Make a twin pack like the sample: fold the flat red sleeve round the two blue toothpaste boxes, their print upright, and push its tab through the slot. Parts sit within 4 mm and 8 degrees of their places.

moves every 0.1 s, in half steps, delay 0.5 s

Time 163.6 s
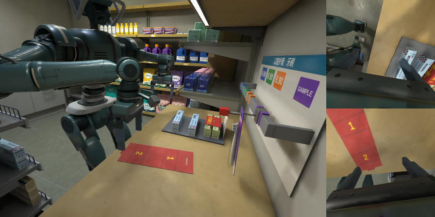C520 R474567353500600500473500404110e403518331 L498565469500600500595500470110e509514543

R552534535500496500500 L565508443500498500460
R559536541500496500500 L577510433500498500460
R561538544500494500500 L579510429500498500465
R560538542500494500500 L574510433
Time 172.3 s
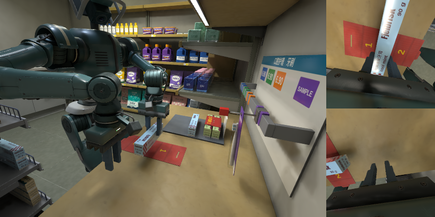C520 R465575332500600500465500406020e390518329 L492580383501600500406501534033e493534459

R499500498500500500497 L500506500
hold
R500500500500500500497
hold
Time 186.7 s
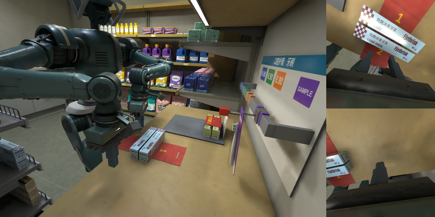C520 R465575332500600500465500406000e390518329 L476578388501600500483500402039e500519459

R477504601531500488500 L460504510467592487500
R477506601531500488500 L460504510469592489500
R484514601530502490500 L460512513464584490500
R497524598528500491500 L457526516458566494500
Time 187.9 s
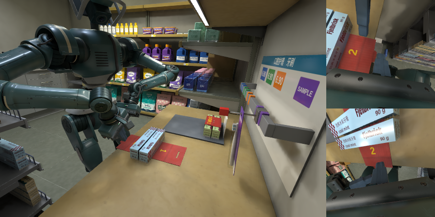C520 R462587382517587546469549419000e383527332 L452588397477572435406501534000e510534490

R499510498 L502516496
R499520498500498500500 L504534492500498500500
R500522500 L504538495
R500516500 L502534499
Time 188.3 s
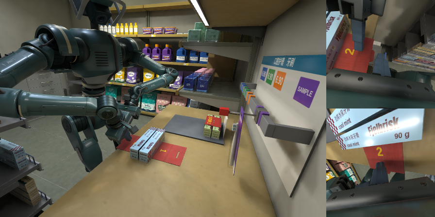C520 R464590387519585549470553421000e385529332 L451588397476571434406501534000e510534491

R500512500 L502522499
R500514500 L503510498
L506502498
L507500500
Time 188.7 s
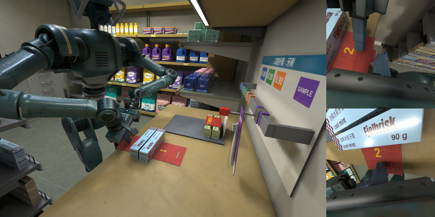C520 R464593387518585550470553420000e386531333 L452594396477571434406500533000e508537491

L509498498
L506496498
L505494496
L508492497
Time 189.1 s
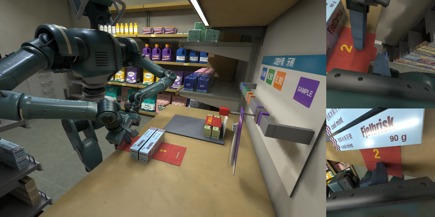C520 R464594387519585550471553421000e386531333 L452597396477571434406501533000e508539491

L508492497
L509492495
L509488495
L509486495
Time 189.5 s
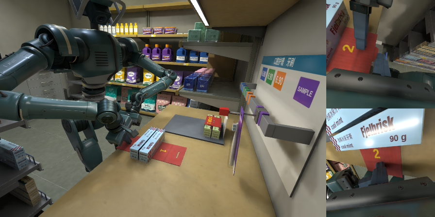C520 R464594387519585550471553421000e386531333 L453596396477571434406500533000e508537491

L506488495
L505488496
L508490497e501500504
L510496497e501500504
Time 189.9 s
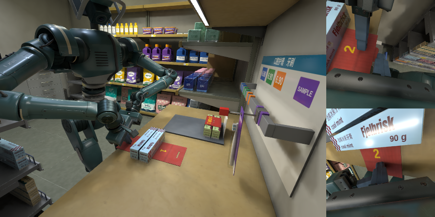C520 R464594387519585550471553421000e386531333 L454595395476571434406500534000e509536490

L514500495
L516502495
L516506495
L515510493
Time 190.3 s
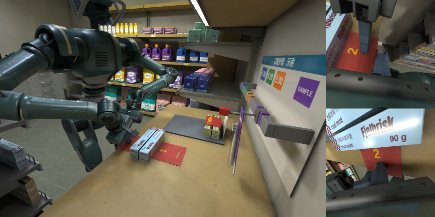C520 R464594387519585550471553421000e386531333 L455593395477571434406500534000e510534490

L512512496
L504512499
L503510500
hold
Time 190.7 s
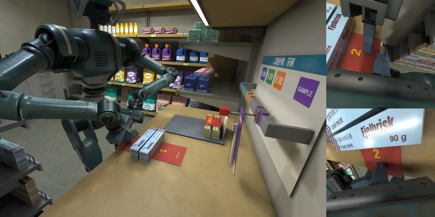C520 R464594387519585550471553421000e386531333 L458593394477571434406500534000e510533490

hold
R500502500 L500496500
R503494498 L496486501502500499500
R515490493497500502500 L486480501500500487500
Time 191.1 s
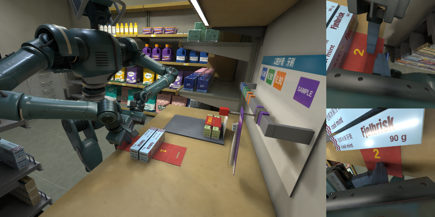C520 R464594387519585550471553421000e386531333 L459594393477571433406501533000e510533490

R528492491 L476482501499500476500
R525502491497500500500 L470498500498500468500
R518512494 L472516499497498467500
R508516497 L486534495496498468500
R502516499 L501542492495498474500
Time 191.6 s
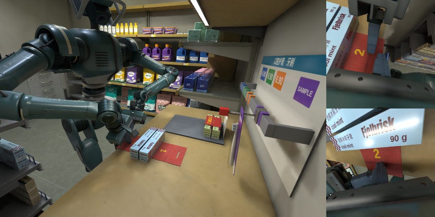C520 R465593387518585549470553420000e387531333 L459592394478572434406502533000e510533490

L512530493498500484500
L517510492
L515494493500500500500
L510484497
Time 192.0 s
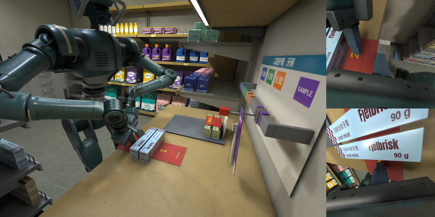C520 R469594385518586548470551420000e390532334 L453593393496573432409525533000e505539483

L509478498501500504500
L512478496503500508500e509486505
L514476495504498512500e512482506
L516476495504498515500
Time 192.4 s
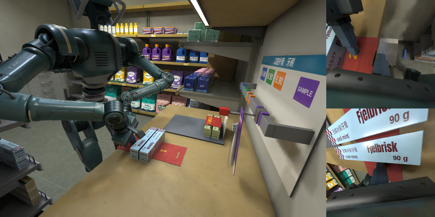C520 R469594385518586548470552420000e390532334 L455598392503572431412535532000e504541482

L518482494505500516500
L518486494507500515500
L514492495505498509500
L504496499501498504500
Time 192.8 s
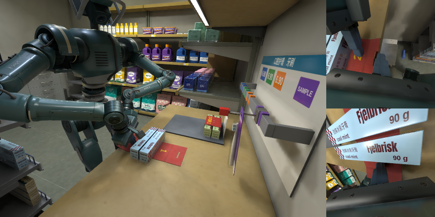C520 R470594385519586548470552420000e390532334 L456594392501573432411531533000e506538482

L487492510501500504500
R500510500 L473486521502500506500
R500500500 L477482523
R499484496 L489482521499498498540
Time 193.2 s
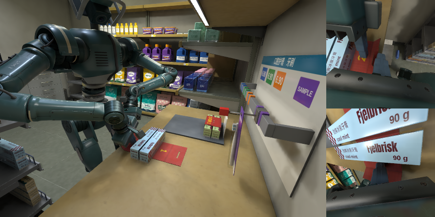C520 R470594385519586548470552420000e390533334 L459590391492576435408519534000e509532483

R494462479498500501500 L501482517500492497540
R491444462497500502540 L507484512504482499540
R503440445492500503540 L516488505512458506540
R524442436488500504540 L522494499518434514540
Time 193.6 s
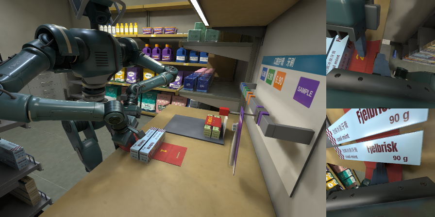C520 R470594385518586548470552420000e390533334 L456587393489576436407515533000e510531484

R552456437482500506540 L526496495521420517540e464538457
R575474447479500509540 L528498494521418517540
R593492457475500510540 L528502491511414511537
R597506466473502511540 L529506485501414502500
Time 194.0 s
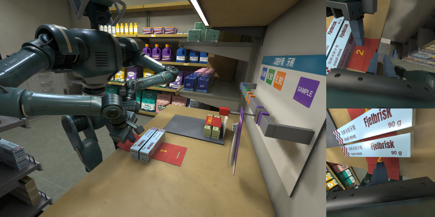C520 R469585379517587546469549419004e388527332 L456583397497577437404515523024e509532484

R593516467473516514540 L527510479490416490500
R586522461471536515540 L527516476480418480500
R573528454472562516540 L526524478479426479500
R562534452472578516536 L523532480483438481500
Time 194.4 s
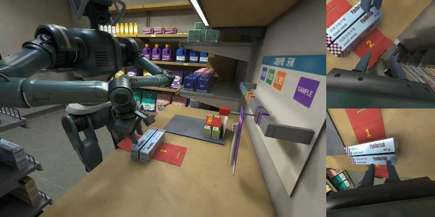C520 R481576366513593534467536413040e404525333 L462582396520586454406503465060e501540474

R546548462479562511500 L517538487490464487500
R532560476488538507500 L512542493496488495500
R516554488492518503500 L507536500
R506538495 L503524500
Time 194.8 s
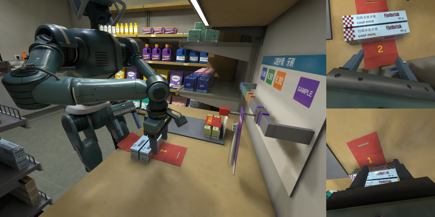C520 R499579359506599515453517413071e422525339 L467584392549581467440504420084e491545465

R500528497 L500514500
R502524499
R502516499
hold
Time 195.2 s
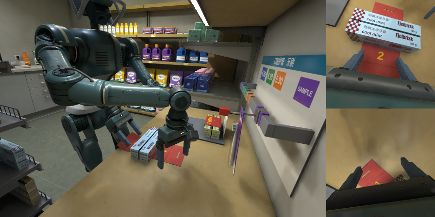C520 R510588351499600499419499441107e435526348 L471592389565573478467501406084e482549460

hold
R494506499500502500500
R490502500 L500514500
R487502503
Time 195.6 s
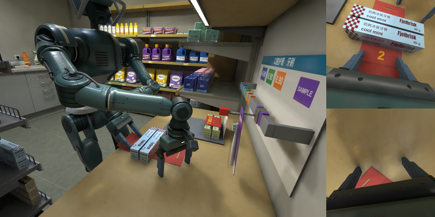C520 R511594351500600498418498443107e437528351 L471594389566572478467501406084e481549460

R488500501
R493494500
R496488501
R502492499
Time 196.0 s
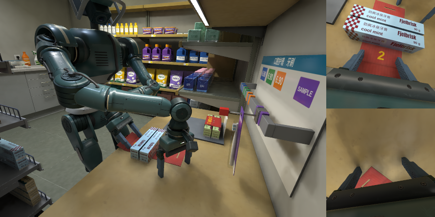C520 R510594351501600498417499444108e436528350 L471594389566572478467501406084e481549460

R506504495
R505512496
R500512500
R494508502
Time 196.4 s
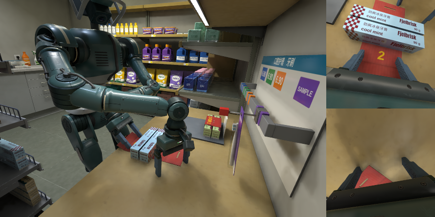C520 R509594351501600498417499444108e434528348 L471594389566572478467501406084e481549460

R492502503
R494496502
R494486502
R492476503
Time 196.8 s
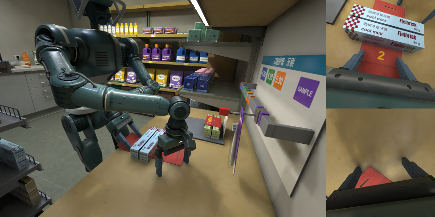C520 R509594351500600498417499444107e435528349 L471594389566572478467501406084e481549460

R490470503
R486468505498498497500
R484468505497498492500
R480470507496498488500
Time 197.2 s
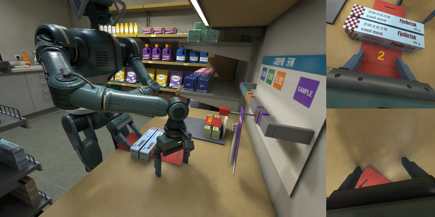C520 R509594351501600497417499445108e434528348 L471594389566572478467501406084e481549460

R476476508493496485500
R475484509493496480500
R473490511492498476500
R473496511490498475500
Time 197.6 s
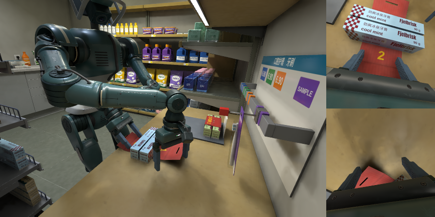C520 R507586351504600496417501445108e430525344 L471594389566572478467501406084e481549460

R473498511491498479500
R473500511496498488500
R475500510
R473500508503498508500
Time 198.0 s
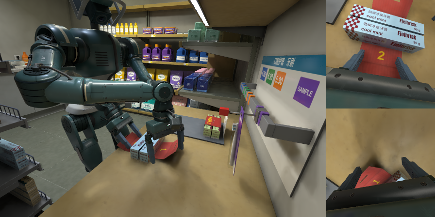C520 R503581353519598490418510444108e419525337 L471594389566572478467501406084e481549460

R473500508505500514500
R485500504503500510500
hold
hold
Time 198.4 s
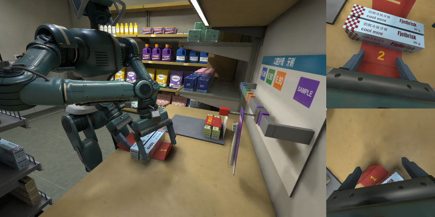C520 R497580356532594485420518443107e410525334 L471594389566572477467501406084e481549460

hold
hold
hold
R502504499
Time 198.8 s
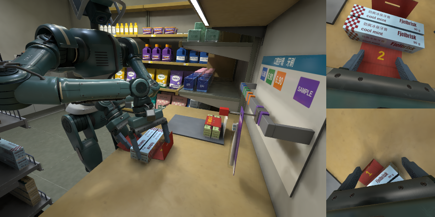C520 R492580357526596487419514443107e410525334 L471594389566572478467501406084e481549460

hold
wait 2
R502512493507500515500
R505524486513500530500
R503530485514500535500
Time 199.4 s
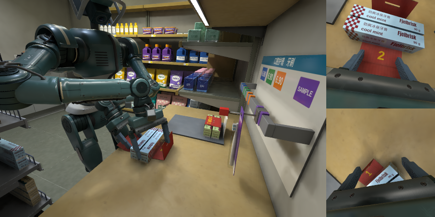C520 R493580357526596487419514443107e410525334 L471594389566572478467501406084e481549460

R501530489511500534500
R503530490510500533500
R504528492510500530500
R499508496
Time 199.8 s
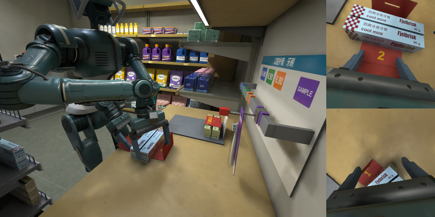C520 R493582356515599492418508444107e414525336 L471594389566572478467501406084e481549460

R493486500501500502500
R487478503498500491500
R482480503497500487500
R479486506500500487500
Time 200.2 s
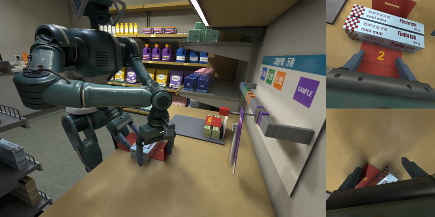C520 R494589354491600501417493444107e425526341 L471594389566572478467501406084e481549460

R476490508500498487500
R472492509503498488500
R472496509504500489500
R472500509505500494500
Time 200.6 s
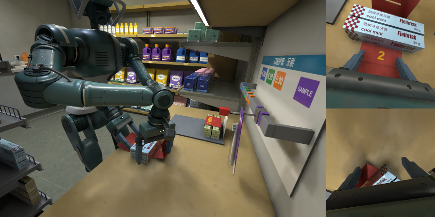C520 R491585355495600501417496444108e421525338 L471594389566572478467501406084e481549460

R475502510506500498500
R484502505
hold
hold
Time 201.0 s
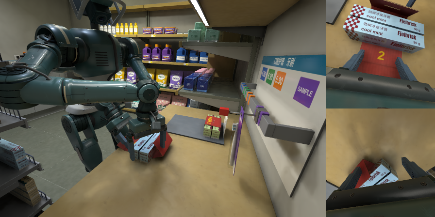C520 R486582357505600502417505444107e411524334 L471594389566572478467501406084e481549460

hold
R520494493499498506500
R540490487499498508500
R548496483499498511500
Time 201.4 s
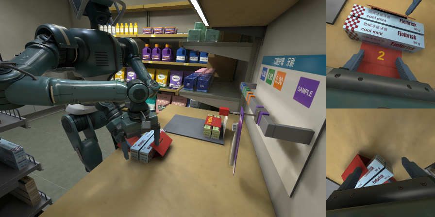C520 R482583358506600505417508444107e407524333 L471594389566572478467501406084e481549460

R542508483501500514500
R532520486502500516500
R524530489504500515500
R517536492504500515500
R509538495501498514500
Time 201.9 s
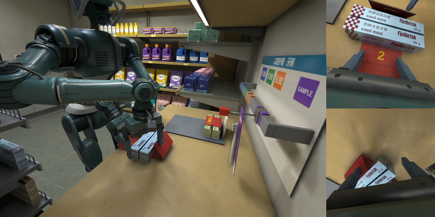C520 R487581356502600505417504444107e416524336 L471594389566572477467501406084e481549460

R502536499
R500530500500500503500
R499518498
hold
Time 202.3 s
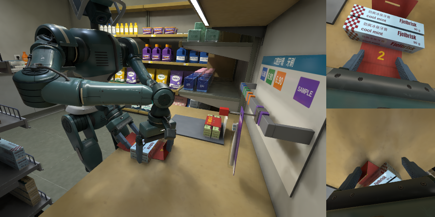C520 R493585354491599507417497444107e424525340 L471594389566572478467501406084e481549460

hold
R497498500
R492496503
R492490503501500502500
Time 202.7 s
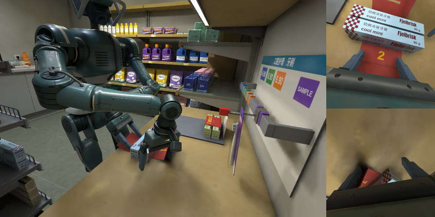C520 R494592354484598507418491443107e429527344 L471594389566572478467501406084e481549460

R493484500505500506500
R491480502507498510500
R490478503507498512500
R485478504507498512500
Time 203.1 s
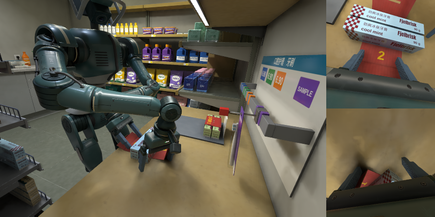C520 R494592354484599507418491443107e428528344 L471594389566572478467501406084e481549460

R484480505507498512500
R481484505507500512500
R479486506506500508500
R479490506505500506500
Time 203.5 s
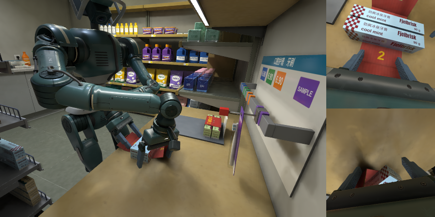C520 R492588354480597510419489442108e429526344 L471594389566572478467501406084e481549460

R479492506504498505500
R487494503504498502500
R496494501
R500494500
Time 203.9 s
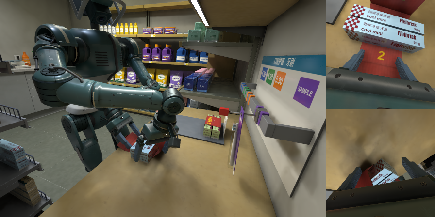C520 R489584356472595515420486442108e430525344 L471594389566572478467501406084e481549460

R500494500
hold
hold
hold
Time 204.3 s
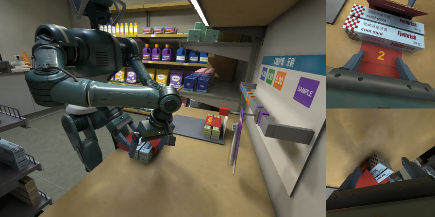C520 R485582357470594518421485441108e427525342 L471594389566572478467501406084e481549460

R508508494499500496500
R517514492497500490500
R521518491496502488500
R523516490497502490500
